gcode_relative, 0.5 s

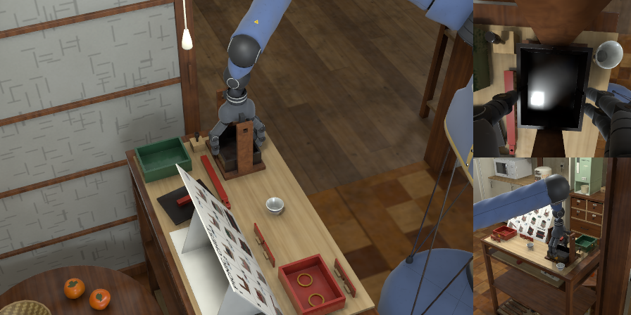R 791 -222 80, 1 -1 -100, -97 -25 -1, 115, tips 0 -70 177, 15 67 178, -15 67 178. Base. Camera 951 1257 1478, -8 -71 -70, -99 12 -1

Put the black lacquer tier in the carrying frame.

G91 G1 X-0.1 Y0.8 Z0.3 A0.0 B0.0 C0.0 S120.4
M100 (thumb) 0.0 -18.7 -1.1
M100 (index) 0.0 14.1 -0.7
M100 (middle) 0.0 14.2 -0.8
